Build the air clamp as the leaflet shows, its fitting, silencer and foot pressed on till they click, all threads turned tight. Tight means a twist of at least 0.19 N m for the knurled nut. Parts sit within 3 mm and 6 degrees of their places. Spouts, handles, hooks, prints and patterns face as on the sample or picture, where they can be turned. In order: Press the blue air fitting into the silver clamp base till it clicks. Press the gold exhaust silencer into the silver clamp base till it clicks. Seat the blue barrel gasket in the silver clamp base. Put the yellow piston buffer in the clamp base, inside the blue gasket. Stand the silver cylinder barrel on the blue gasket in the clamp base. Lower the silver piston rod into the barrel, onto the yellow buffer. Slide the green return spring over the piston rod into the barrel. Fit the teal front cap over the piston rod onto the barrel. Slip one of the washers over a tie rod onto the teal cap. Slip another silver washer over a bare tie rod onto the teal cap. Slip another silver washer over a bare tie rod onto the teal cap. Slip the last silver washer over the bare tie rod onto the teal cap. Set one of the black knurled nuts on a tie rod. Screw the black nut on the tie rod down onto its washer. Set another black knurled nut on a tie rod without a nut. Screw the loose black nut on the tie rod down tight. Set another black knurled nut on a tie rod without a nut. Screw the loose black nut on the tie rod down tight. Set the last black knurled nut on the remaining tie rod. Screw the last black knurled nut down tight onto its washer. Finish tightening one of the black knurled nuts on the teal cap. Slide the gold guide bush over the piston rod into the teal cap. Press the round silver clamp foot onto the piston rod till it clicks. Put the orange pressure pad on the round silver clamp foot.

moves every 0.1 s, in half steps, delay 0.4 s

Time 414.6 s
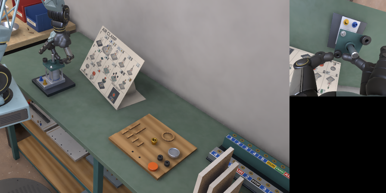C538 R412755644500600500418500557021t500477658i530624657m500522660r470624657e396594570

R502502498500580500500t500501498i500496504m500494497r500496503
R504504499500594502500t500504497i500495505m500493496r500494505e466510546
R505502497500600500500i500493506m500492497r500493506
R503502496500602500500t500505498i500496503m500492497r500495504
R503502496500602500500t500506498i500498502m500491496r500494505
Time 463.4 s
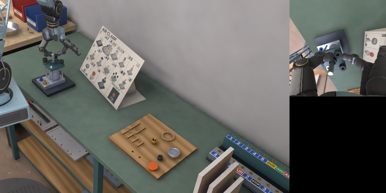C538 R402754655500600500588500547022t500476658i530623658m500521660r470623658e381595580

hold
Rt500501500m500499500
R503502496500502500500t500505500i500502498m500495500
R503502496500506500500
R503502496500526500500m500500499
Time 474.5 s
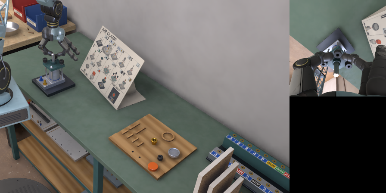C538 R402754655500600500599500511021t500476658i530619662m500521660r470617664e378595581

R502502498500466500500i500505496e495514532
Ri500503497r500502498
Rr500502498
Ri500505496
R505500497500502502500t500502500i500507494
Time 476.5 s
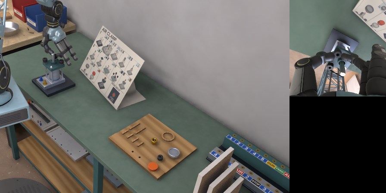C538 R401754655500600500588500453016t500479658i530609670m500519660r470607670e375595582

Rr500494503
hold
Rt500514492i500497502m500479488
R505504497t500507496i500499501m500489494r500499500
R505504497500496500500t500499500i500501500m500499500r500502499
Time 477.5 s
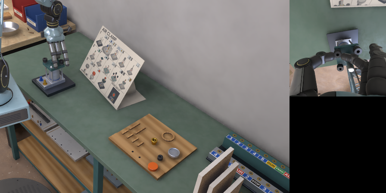C538 R401754655500600500552500415017t500478658i530603673m500519660r470596676e369596584

R502502498502400500500t500498500
R502502498502398502500
R505502497500398502500i500510493r500514492
R503502496500400500500t500501500i500514490r500517490
R500500498500400500500t500501500i500515489r500516490
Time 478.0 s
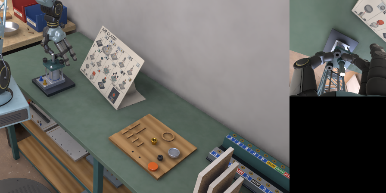C538 R402754655501600500595499469021t500477658i530604672m500521660r470597675e374596582

R502500498500400502500i500512491r500515489
R504502499500414502500i500508494r500511492
R504502499502450502500
Rr500503497
R502500498500500500500i500501499r500501499
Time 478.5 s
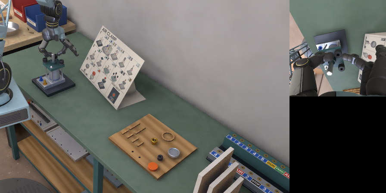C538 R401754655501600500584500555022t500476658i530617663m500522661r470614666e382595579

R503502496r500502498
hold
hold
hold
R502502498500502500500t500503500m500497500
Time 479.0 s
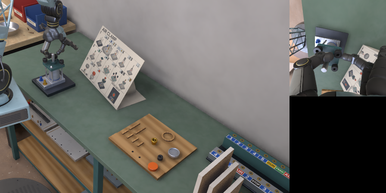C538 R402754656500600500563500578022t500477658i530624658m500522661r470623658e385595578

R502502498500508500500t500505500m500494500
R502502498500532500500m500498500
R503502496500558502500t500500499m500497498r500499501
R503502496500580500500t500501498i500497503m500495497r500496503
R502502498500594500500t500502498i500495504m500493497r500495505
R500502498500600500500m500495498r500494505
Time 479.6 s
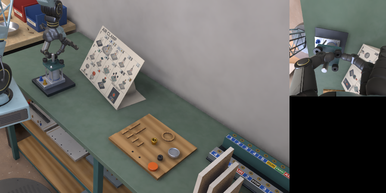C538 R402754655500600500566500575017t500479658i530624657m500520661r470625657e385595579

R502502498500600500500t500504498m500494498r500495504e452516543
R502502498500600500500i500495504
R502502498500600500500t500505497i500495504m500493497r500496503
R502502498500600500500t500506497i500494504m500492497r500496503
R504502499500600500500i500496503m500491496r500496503
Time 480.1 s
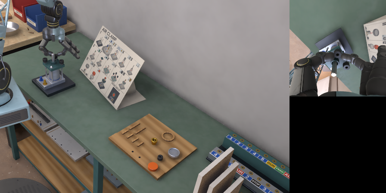C538 R402754655500600500600500508017t500478658i530619661m500519660r470619662e380595580

R504502499500598500500t500507497i500497502r500496503
R504502499500570500500t500508496i500497502m500490495r500497502
Ri500497502m500489495r500497502
R506502499500506500500
Rt500509495i500497502m500488494r500497502
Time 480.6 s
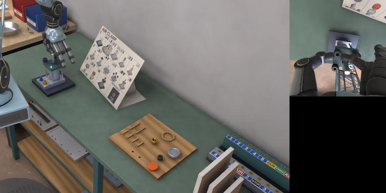C538 R401754655500600500569500428017t500478658i530613666m500519660r470613666e371596583

hold
Rt500506497m500492496
R506502499500496500500t500501500i500501499m500498500r500501499
R506502499500484500500t500499500m500501500r500502499
R506502499500460500500
R504504499500434500500t500498500m500502500
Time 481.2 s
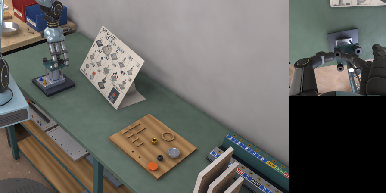C538 R401754655500600500551500414017t500478658i530609669m500519660r470609669e368596584

R503502496500412500500i500502499m500502500r500501499
R503502496500402500500t500498500i500502499m500502500r500501499
R503502496500400502500t500499500i500505497r500504497
R502502498500400502500i500508494r500509494
R502502498500398502500i500510493r500510492
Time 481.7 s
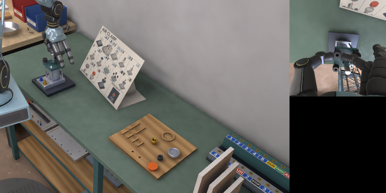C538 R402754655500600500576500435019t500477658i530610668m500520660r470611668e371596583

R502502498502398500500i500509493r500509493
R503502496502400500500t500501500
R503500496500400502500i500503498r500503497
R502500498500408502500r500501499
R504502499500444500500r500501499
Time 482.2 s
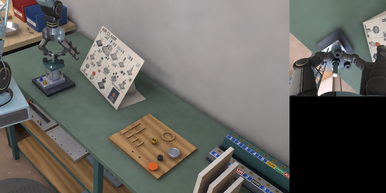C538 R402755655500600500598500519022t500476658i530620661m500521660r470620661e378595581

R502502498500480500500i500501499r500504496
hold
hold
Rm500499500r500503498
Rt500504500m500496500
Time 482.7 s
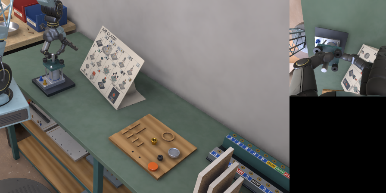C538 R402755655501600500563500578021t500477658i530623658m500522660r470622659e385595579

R503502496502508500500t500505500m500495500
R502502498502532500500t500500499m500499499
R503502496500558502500t500501498i500500499m500495497r500498501
R503502496500580502500i500499501r500496504
R503502496500594500500t500502499i500498501m500495498r500495504
R503502496500600500500t500503499i500499500m500494498r500495504
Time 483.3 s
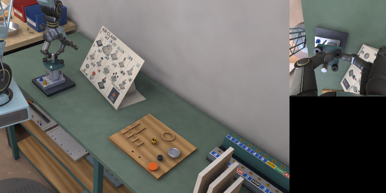C538 R402754655500600500564500576017t500479658i530623658m500520661r470624658e385595579

R503502496500602500500i500499501r500496503
R502502498500600500500t500504498i500495504m500493497r500496503
R502502498498600500500t500505498i500493505m500492497r500495504
R502502498498600500500i500496503m500492496
R502502498500602500500t500506497i500496503m500491496r500496503
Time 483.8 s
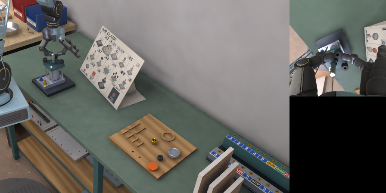C538 R402754655500600500598500517017t500479657i530620661m500519660r470619662e379595580

R504502499500598500500t500507497i500497502m500490495r500497502
R505502497500568500500i500495503m500489495r500497502
R505502497500530500500t500508496r500497502
Rt500509496i500497502m500488494r500497502
hold
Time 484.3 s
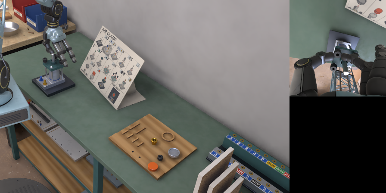C538 R401754655500600500575500434017t500478658i530615665m500519660r470613666e372596583

Rt500510495i500497502m500486493r500497502
Rt500506497i500499501m500491496r500499501
R505504497500498500500t500501499i500501499m500498499r500501500
R504504499500486500500t500499500m500501500r500502499
R504504499500460500500r500501499
R502504498500432500500t500498500m500502500
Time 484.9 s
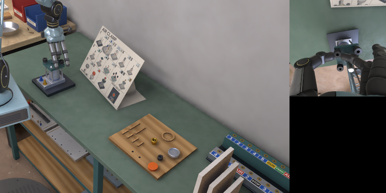C538 R401754655500600500551500414017t500478658i530608669m500518660r470608669e369596584

R502502498500412500500m500502500
R503500496500404500500t500498500m500502500
R503502496500400500500t500499500
R502502498500400502500i500507495r500507495
R502502498500398502500i500510493r500511492
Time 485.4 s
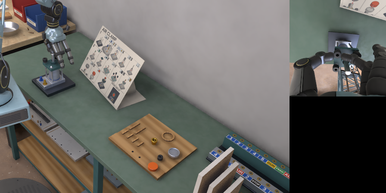C538 R402755655500600500577500436019t500477658i530609668m500520660r470610669e371596583

R502500498500400502500i500512491r500512491
R503502496502400500500t500501500r500508493
R502500498502400500500i500506495r500505496
R502502498500408502500
R502502498500442502500
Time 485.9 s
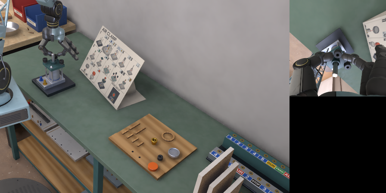C538 R402755655500600500598500519022t500476658i530616663m500521660r470618663e379595581

hold
hold
hold
R503502496500502500500t500503500
R503502496500508500500t500505500
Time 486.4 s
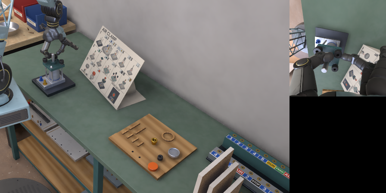C538 R402755655500600500562500578021t500477658i530624657m500521660r470625657e385595579

R502500498500532500500
R502500498500558500500t500500499m500497499
R502502498500580500500t500500499i500497503m500494498r500498501
R502502498500594500500t500502498i500496504m500493497r500497503
R502502498500600500500t500502499i500494505r500497503e454514546
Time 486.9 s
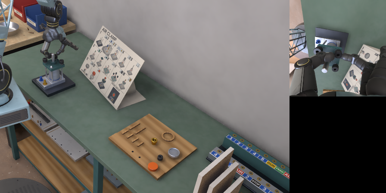C538 R401755655500600500566500575019t500480658i530624657m500522660r470624657e385595578

R502502498500600500500t500503499i500494505r500499501
R502502498500600500500t500504498m500493497
R503502496500602500500i500495503r500499501
R503502496500602500500t500505498i500496503m500492497r500498501
R503502496500600500500t500506497i500496503m500491496r500498502
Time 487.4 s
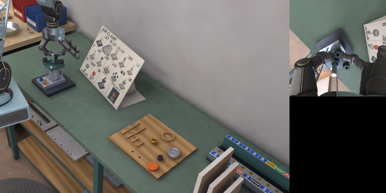C538 R401754655500600500600500509017t500479657i530619662m500520660r470620661e379595580

R505502497498598500500i500497502m500490496
R505502497498568500500t500507497i500497502m500489495r500496503
R505502497500530500500t500508496i500497502r500497502
Rt500509496i500497502m500488494r500497502
Rr500496502
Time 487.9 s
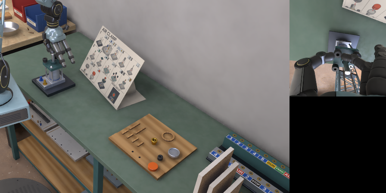C538 R401754655500600500569500428017t500479658i530613666m500519660r470618663e371596583

Rt500510495i500497502m500487493r500495503
Rt500506497i500499501m500492496r500498501
R505504497500496500500t500501499i500501499m500498499r500503499
R505504497500486500500t500499500m500501500r500504498
R505504497500460500500
R504502499500434500500t500499500m500502500r500500499
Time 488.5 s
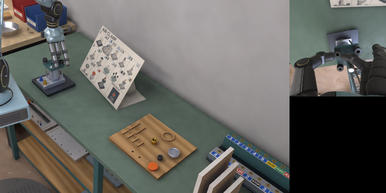C538 R401754655500600500551500414017t500479658i530608669m500519660r470611667e369596584

R504502499500412500500t500498500m500502500r500503497
R502502498500402500500m500502500r500505496
R503502496500400502500i500504497r500508494
R502502498500400502500i500510493r500508494
R502502498500400502500i500511492r500505496
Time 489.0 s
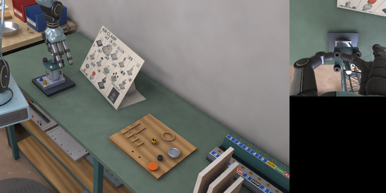C538 R402755655500600500571500430018t500477658i530609668m500519660r470613667e371596583

R502502498502398500500i500509493r500505496
R503500496502400500500i500506495r500506495
R503500496500400502500i500504496
R502500498500408502500t500501500i500503498
R502502498500442500500r500502498
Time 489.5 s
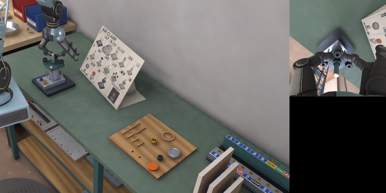C538 R402755655500600500600500510022t500476658i530617663m500521660r470618663e379595581

R502502498
Rr500502498
Rr500503497
Rm500499500r500503498
Rt500504500m500496500
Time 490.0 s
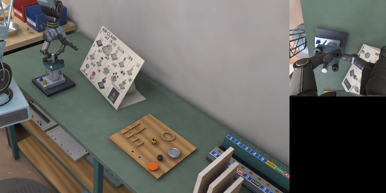C538 R402755655500600500564500577021t500476658i530625657m500521660r470623659e385595579

R503502496500504502500t500505500m500495500
R502502498500522502500m500499500
R503502496500546500500t500501499i500499501m500495497r500499501
R502502498500572500500t500501498i500497502m500494497r500496504
R502502498500590500500t500503498i500496503m500493497r500494505
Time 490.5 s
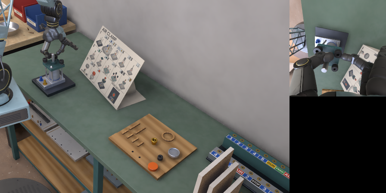C538 R402755655501600500563500578020t500477658i530624657m500521660r470623658e385595579

R503502496500598500500i500496503m500493497r500494505
R503502496500600500500t500505498i500493505m500493497
R503502496500602500500i500493505m500492496r500495504
R502502498500602500500t500506497i500494505m500491496r500495504
R502502498500600500500i500495503m500490496r500495503
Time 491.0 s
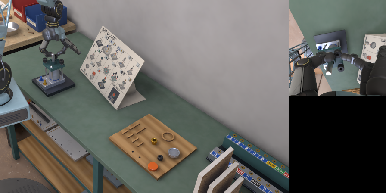C538 R402754655500600500591500541017t500479658i530621660m500519660r470621660e382595580

R505502497500600500500t500507496i500496503m500489495r500497502
R505502497498600500500i500496502m500488495r500497502
R504502499498584500500t500508495i500497502m500488494r500496502
R504502499500546500500
Rt500510495i500497502m500487493r500496502
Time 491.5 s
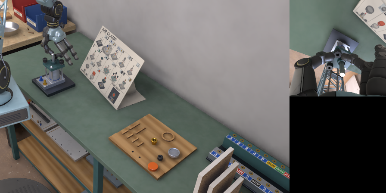C538 R401754655500600500589500455016t500479658i530613666m500519660r470614666e374595582

R505502497500500500500i500497502m500486493r500497502
Ri500495503m500486492r500496503
Rt500511494m500485492r500496503
Ri500496503r500496503
Rt500512493i500496502m500483491r500496502
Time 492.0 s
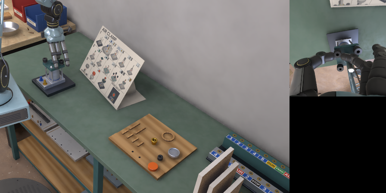C538 R401754655500600500551500414016t500479658i530608669m500518660r470608669e369596584

Ri500495502r500496502
Rt500508496i500498501m500488494r500499501
R504504499500498500500t500502499i500502499m500497499r500502499
R504504499500488500500t500499500i500504498m500501500
R504504499500462500500
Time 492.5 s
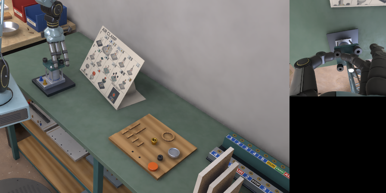C538 R401754655500600500551500414016t500479658i530603673m500518660r470603673e369596584

R504504499500436500500t500498500m500502500
R502502498500414500500t500498500i500501500m500502500
R503502496500404500500t500497500m500503500
R503502496500400502500t500499500i500504498r500504498
R502502498500400502500i500511492m500501500r500513492
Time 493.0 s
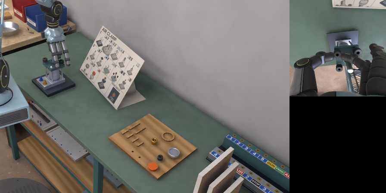C538 R402755655500600500560500420017t500478658i530603672m500518660r470603673e370596584

R502502498502398502500i500515490r500516489
R502502498502398502500i500515489r500513490
R503502496500400502500t500501500i500510492r500510492
R502500498500400500500i500505496r500507494
R502500498502406500500i500505496e511514525
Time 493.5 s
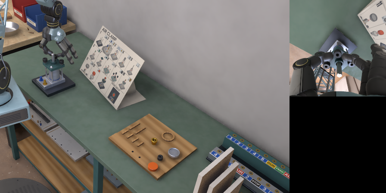C538 R402755655501600500599499490022t500476658i530608670m500522661r470608670e377595582

R502502498502440500500
R503502496500476502500i500502498r500501499
hold
Ri500502498
hold
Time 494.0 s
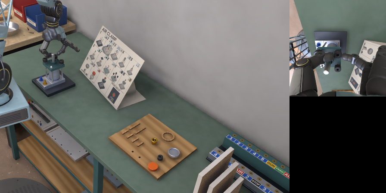C538 R402755656500600500571500571022t500477658i530623659m500522661r470623658e384595579

hold
Ri500503497
hold
hold
Rm500499499
